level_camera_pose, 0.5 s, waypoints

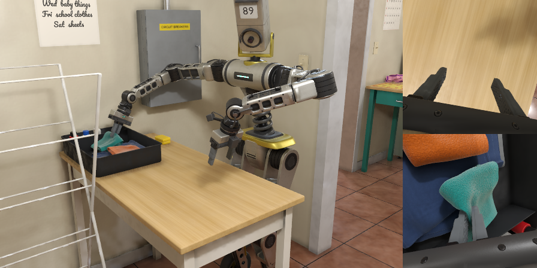R -446 538 1835, -38 88 -29, -70 -48 -53, 8. L 63 475 1307, -22 94 26, 76 0 64, 80. Base. Camera 631, 0 28 96, 100 1 0
R388635709462588471430452447008 L516619577478594526576500564080 B500500500

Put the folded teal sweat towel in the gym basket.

R391637710467591475427459445005 B500500499
